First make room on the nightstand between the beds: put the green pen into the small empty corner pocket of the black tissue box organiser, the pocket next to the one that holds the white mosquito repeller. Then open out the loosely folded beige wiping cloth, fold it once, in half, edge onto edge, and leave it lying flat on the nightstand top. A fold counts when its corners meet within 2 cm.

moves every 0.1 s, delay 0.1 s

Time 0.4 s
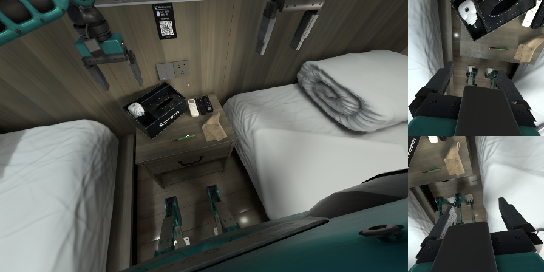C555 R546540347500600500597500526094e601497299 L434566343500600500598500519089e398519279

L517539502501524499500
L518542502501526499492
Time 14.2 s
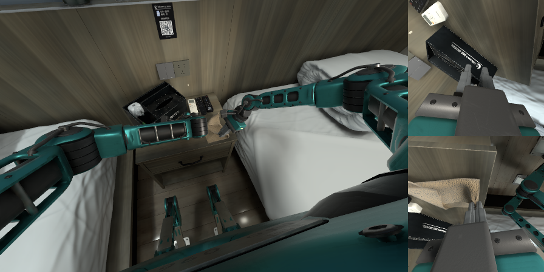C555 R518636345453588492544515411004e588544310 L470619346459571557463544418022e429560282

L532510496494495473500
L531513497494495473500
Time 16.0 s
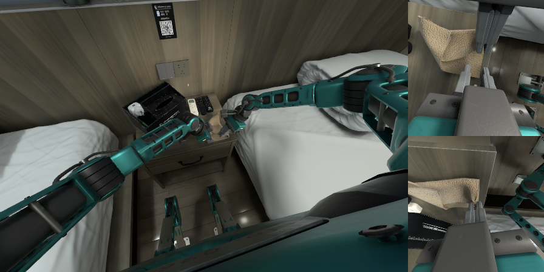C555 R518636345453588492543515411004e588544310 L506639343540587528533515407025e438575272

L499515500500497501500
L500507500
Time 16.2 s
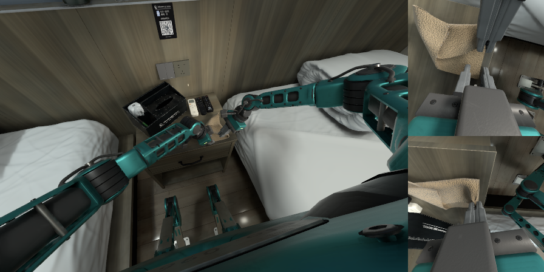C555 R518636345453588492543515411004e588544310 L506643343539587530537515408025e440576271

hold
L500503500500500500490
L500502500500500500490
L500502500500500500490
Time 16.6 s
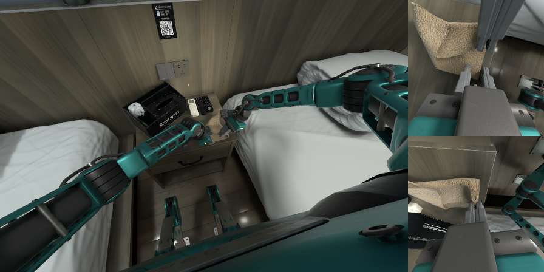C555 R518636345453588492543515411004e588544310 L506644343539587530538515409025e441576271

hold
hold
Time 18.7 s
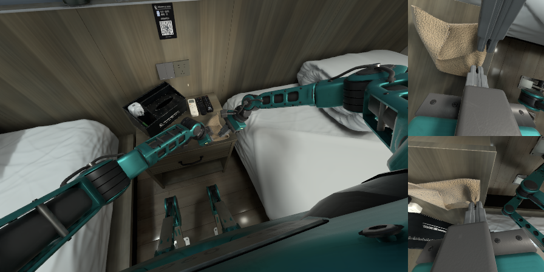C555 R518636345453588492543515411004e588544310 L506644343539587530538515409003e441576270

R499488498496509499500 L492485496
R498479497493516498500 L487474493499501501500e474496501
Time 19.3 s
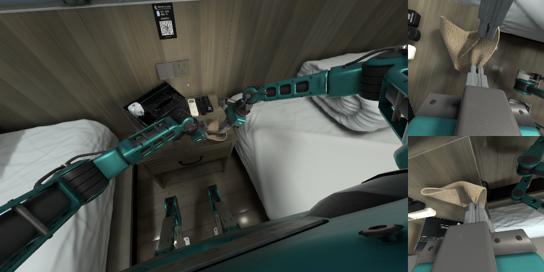C555 R517624344456589494510498401003e591535310 L499630339537588529537514408003e428575270

R500479494481541494500 L490474490499502502500
R500481494481542494500 L491476490498502502500
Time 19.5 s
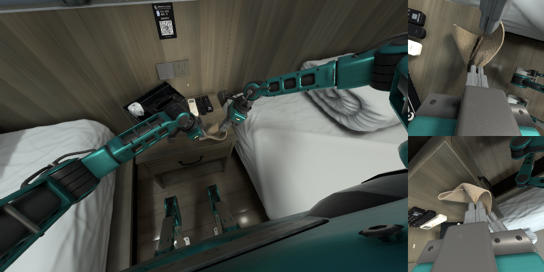C555 R517619342457590494481485403003e591529311 L496623336536589528536514408003e423573270

R501481494482543495500 L492476490498501502500
R501481493482543495500e506487497 L492477490498501502500
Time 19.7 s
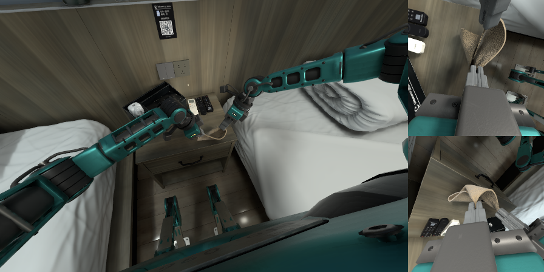C555 R517615341460591495451474417003e592525311 L494618334535590526535514407003e420572270

R501482493482544495500e505489497 L492477490498502502500e494495501
R501484493483544494500 L492479490498502502500e491492503
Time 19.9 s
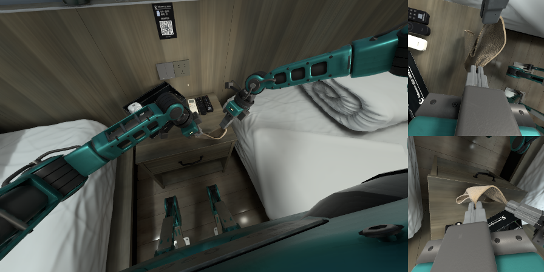C555 R518611339461592495427466441003e593522310 L492613332534591525534513407003e418571271

R502485492484544494500e504493497 L493482489498501502500
R502486492484544494500e507495495 L494483490498501502500
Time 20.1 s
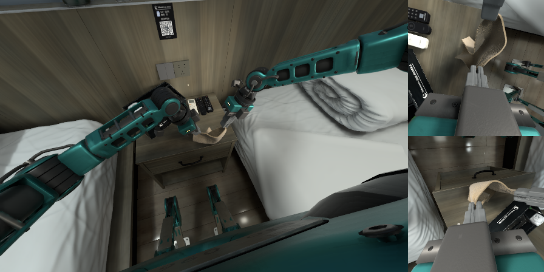C555 R518607338464593496411464472003e594519310 L490608330533592523532512406003e416569271

R502487491485544495500e504493497 L495483490498502502500
R501487491486545495500e502488498 L493484489498502503500
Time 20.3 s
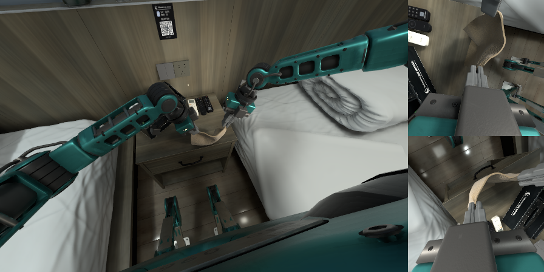C555 R518604336467594496406467507003e595518309 L489604328532592522532512406003e414567272

R501487491486545495500e502492498 L493484490498502503500
R502491492487545494500e502499498 L492488490497501503500
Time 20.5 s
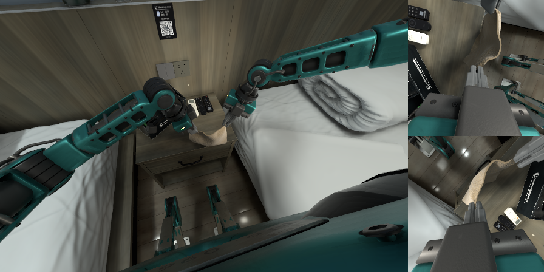C555 R519602334469595497413473541003e596516308 L488601325530593520530511405003e413566272

R502493493488544494500e499498500 L491491491497501503500
R500499494490540494500 L491499492497502503500
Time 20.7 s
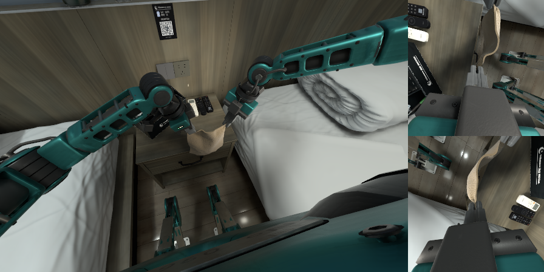C555 R519599332472596498431482570003e596515308 L486597323528594518529510405003e412564272

R499508497493533495500 L492508496497501502500
R497519504496521497500 L492519504499500502500
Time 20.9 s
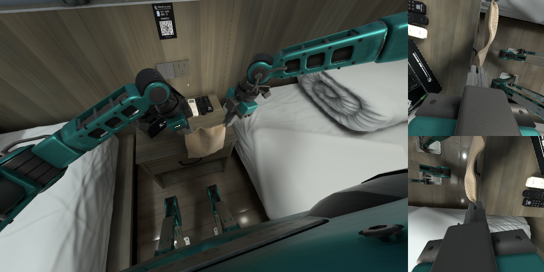C555 R519598331476597499455490589003e595514308 L484597321526595516528508404003e411564273

R496525514500511500500 L493525513503500502500
R493524528504505501500 L492524527507500502500
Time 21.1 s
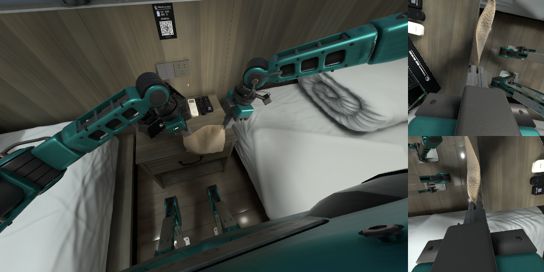C555 R519602332478598500471494595003e593516310 L482600322525596515528508404002e410565272

R489518539508502502500 L490518539512499503500
R487513546512501503500e482506510 L488514546518498505500
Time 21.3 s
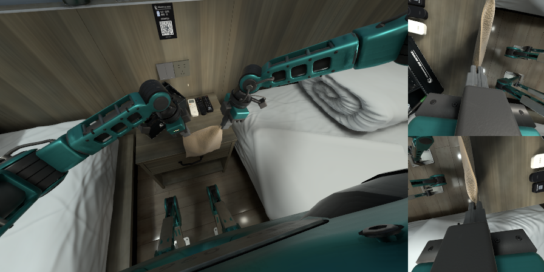C555 R517608337478597503475491596003e590518312 L480606327523595519528512405003e411566271

R487512549515502504500e484508509 L487512548522497506500
R487514548516502505500e487520506 L487514547522497505500e502501499
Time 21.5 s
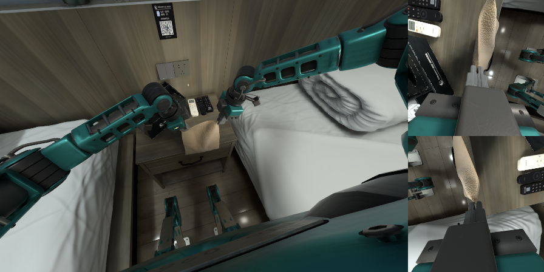C555 R514611347476596511476483596003e585520315 L478609337520593531528525407002e412565272

R488520543514501505500e487525505 L489520543520497505500e508506498
R490527539512501503500 L490527538517497504500
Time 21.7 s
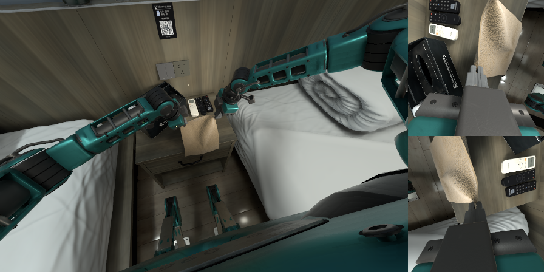C555 R512614358473594523478471593003e582524316 L475612347515587546529540413002e413566272

R491531536511501503500 L491532534515498503500
R491533532510501503500 L492534531515498503500
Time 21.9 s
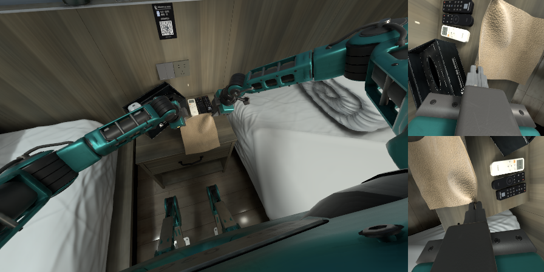C555 R509620366471591531479463591003e578530317 L473618356511582557529552420002e415568271

R492533529511501503500e482537498 L493535528515498503500
R493531526511501503500e484539494 L494534524515498503500
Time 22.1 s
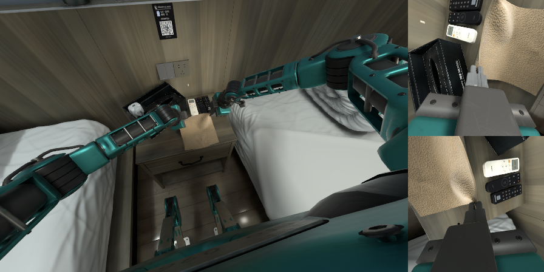C555 R507627373469587537481456588003e573536318 L471626363509575565529561426002e420571271

R495529523510501503500e485538491 L495531520515498504500
R496522517508501502500e488532491 L497524514512498503500
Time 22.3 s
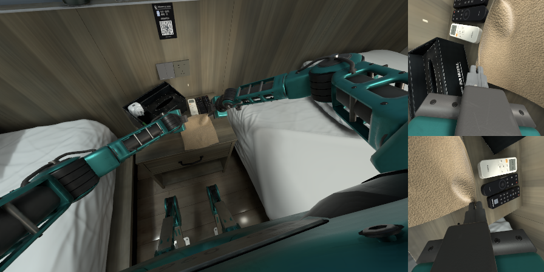C555 R506634379467584544483449584003e570544317 L469633368506568573529569433002e425574270

R498515511506501501500e493524491 L499516508508499501500
R499506506 L500507503
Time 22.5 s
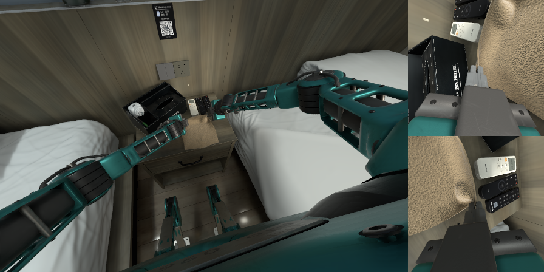C555 R505639382466580549484444581003e567551315 L468639371503561579527576441002e432576270

R500502502 L500502501
R500500501
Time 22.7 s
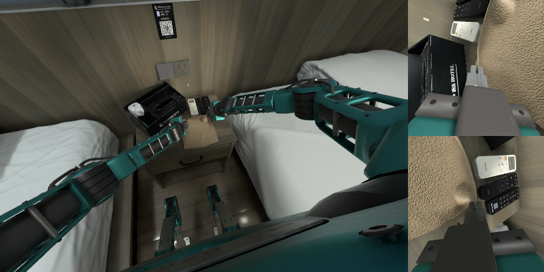C555 R504641384466579551485442580003e566554314 L468641372503559581527577443002e435577269

hold
hold
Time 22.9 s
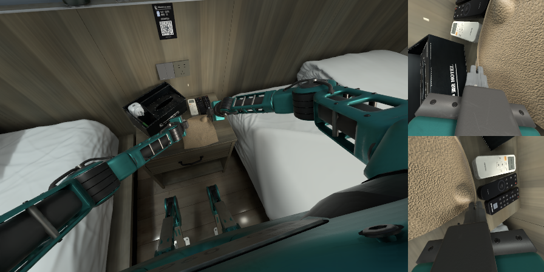C555 R504641384466579551485442580003e565555314 L468641372503559581528577443002e435577269

hold
R502495495 L501494495499500500500
R504488489499500500500e519498496 L503488489497500500500
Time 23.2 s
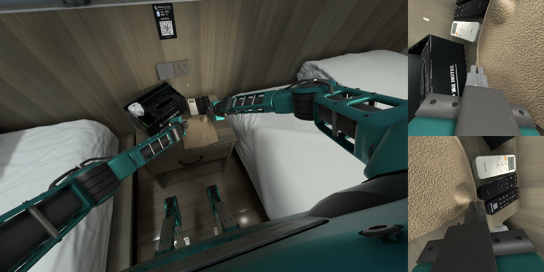C555 R504641384466579551485441580003e565555314 L468641372503559581528577443002e435577269

R506480480497500500500e529495494 L505480481493501499500
R508475472496500499500e533489494 L507475473490501497500
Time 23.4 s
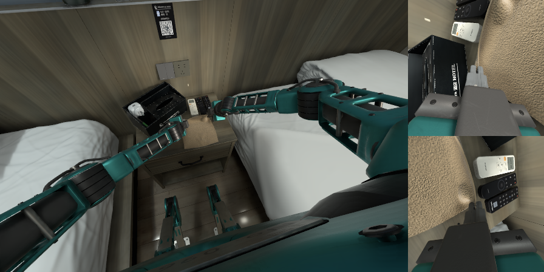C555 R505639382466579551485442580003e569554313 L469639370503560580528576441002e431577268

R510476465495499499500 L509476465487502497500
R511481461495499499500e532494488 L511482461485503497500
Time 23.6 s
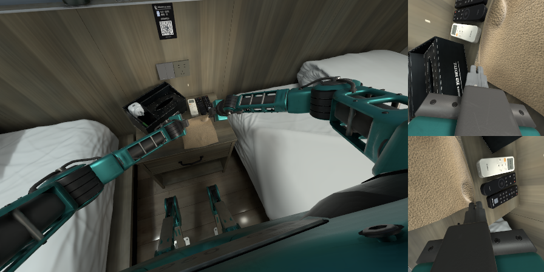C555 R507633376467581549484445582003e577552312 L470633364505566575529571436002e424576267

R512494458494499498500 L511494459484503496500
R511506459494499498500 L511505460484502496500
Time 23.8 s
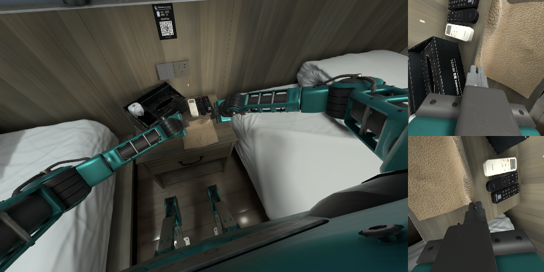C555 R509629367467583545483448584003e584550309 L473629356508574567529563428002e418575266

R510516463495499499500e515511485 L510516463485502496500
R509523467495500499500e511518483 L509523468487502497500
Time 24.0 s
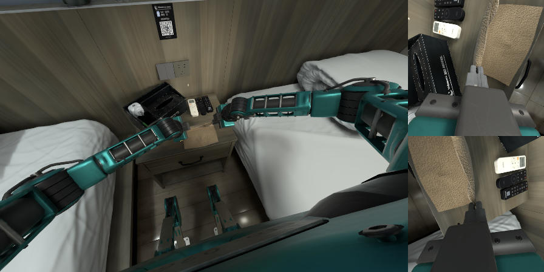C555 R512630358468585541482452586003e589551306 L475629347511581558529553421002e416576264

R508524474496500499500e507519484 L507524475490501498500
R505521481497499499500e503514489 L505522481493501498500
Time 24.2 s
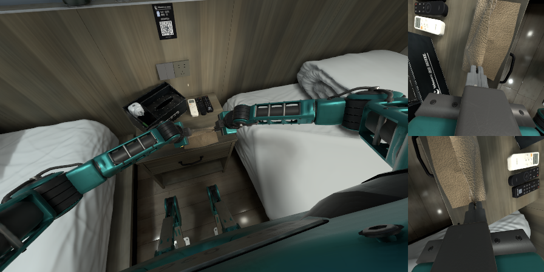C555 R514635351469587538482455587003e591554302 L477634340514586550529544415002e415577263

R503516488e501510493 L503516488495501499500
R501510494499500500515e500508495 L501510494497500499515
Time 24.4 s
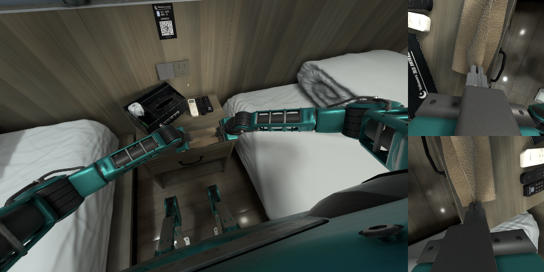C555 R515639347469588536481457588003e592558300 L478639335516588545529539413002e416578261

R501504497 L501504497
hold
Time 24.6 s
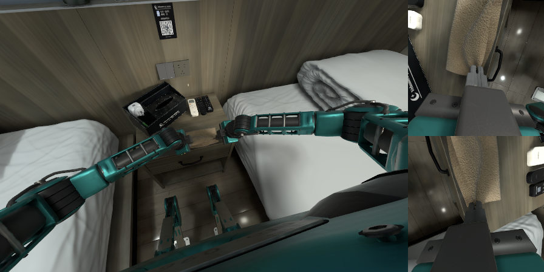C555 R515641345469588536481458588003e592559299 L478641334516589543529537412006e416579261

L500499500
hold
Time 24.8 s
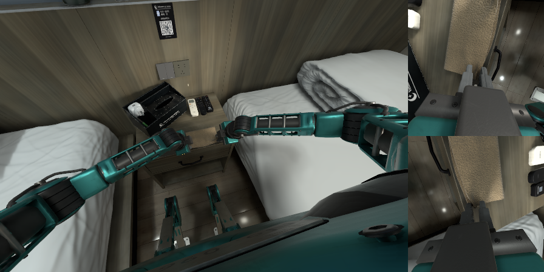C555 R516642345469588536481458589018e592560298 L478641334517589543530537412017e416579261

hold
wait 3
R500494500500500500503 L500495500500500500503
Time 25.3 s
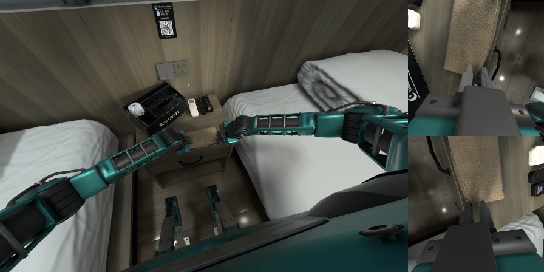C555 R516642345469588535481458589018e592560298 L478641334517589543530537412017e416579261

R501487500500500500509 L500488499500500500509
R503480500 L497480499
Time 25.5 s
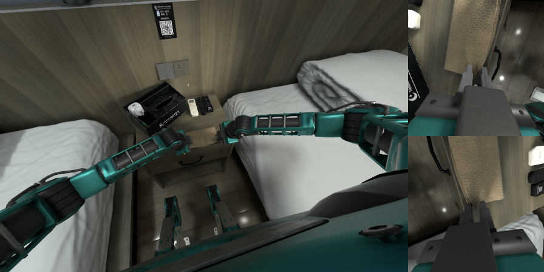C555 R516641345469588535481458589018e593559298 L479640334517589543530537412017e416579261

R506475500499500499521 L494474498499500500513
R515469503496500499500 L485468496496501500500e480485504
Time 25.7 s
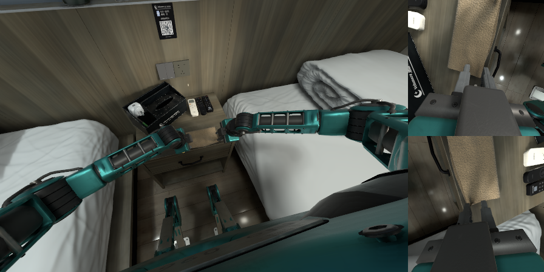C555 R516636345469588536481458589027e595557298 L478636333517589543530537412026e414578261

R524465507493499498517 L476465494494501499518e474481502
R529462509491499497500 L470463493493501498500e471480499
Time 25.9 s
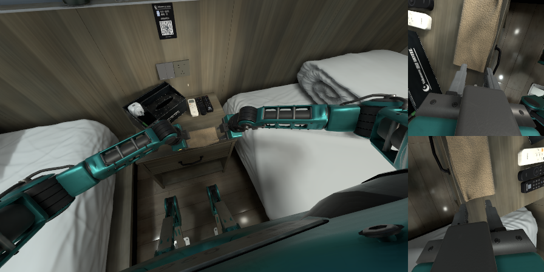C555 R519630345470589533481460590039e598553298 L475629332517590540529535411039e410575262

R530463509491499498512 L470463493492501498512
R525470508493499499500 L475469494494501498500
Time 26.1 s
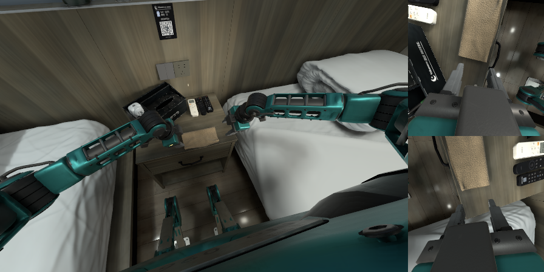C555 R525622347472592527479466592053e602547298 L469622331518592536529530409053e404571262

R518479506495499499500 L482478496496501499500
R509489503 L490489498
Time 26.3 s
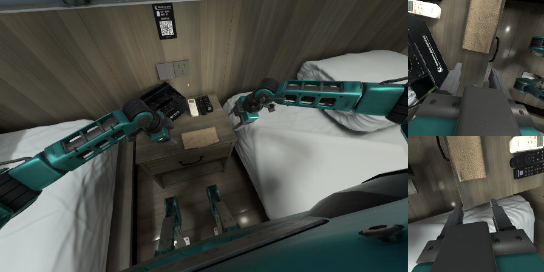C555 R531614349472594522478472593060e605542297 L463614330520593531529525408060e399567261

R503496501499500499500 L497497499499500500500
R500500500
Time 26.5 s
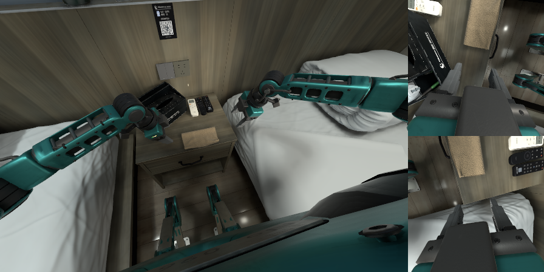C555 R534612350473594520477474594060e606540296 L461611329520593529528523407060e397565261

hold
hold
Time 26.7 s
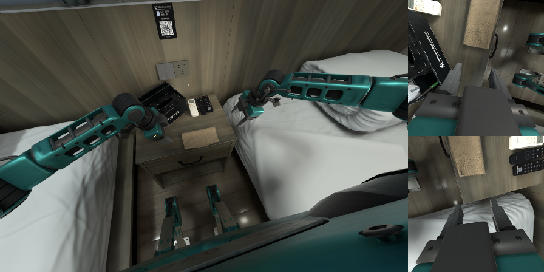C555 R534611350473594519477474594060e606540297 L460611329520593529528523407060e397565261

hold
hold
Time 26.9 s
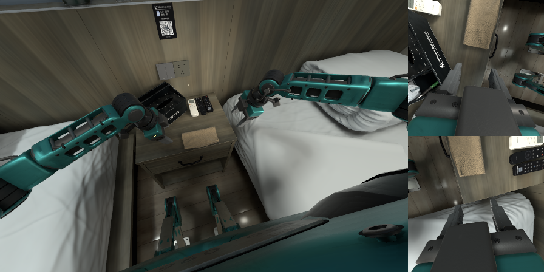C555 R534611350473594519477474594060e605540297 L461611329520593529528523407060e397565261

hold
hold
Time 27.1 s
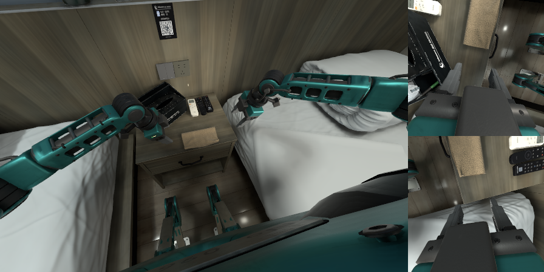C555 R534612350473594519477474594060e605540297 L461611329520593529529523407060e397565261

hold
hold
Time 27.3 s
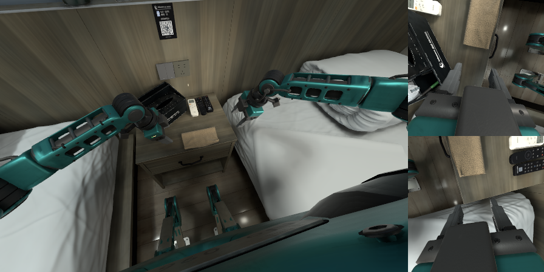C555 R534612350473594519477474594060e605540297 L461611329520593529529523407060e397565261

hold
hold
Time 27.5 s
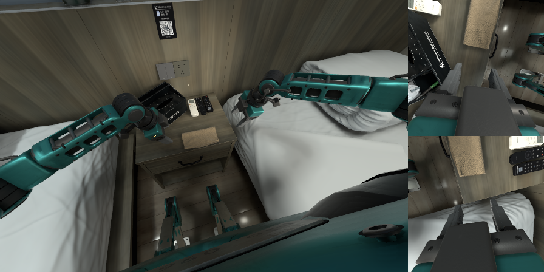C555 R534612350473594519477474594060e605540297 L461611329520593529529523407060e397565261

done
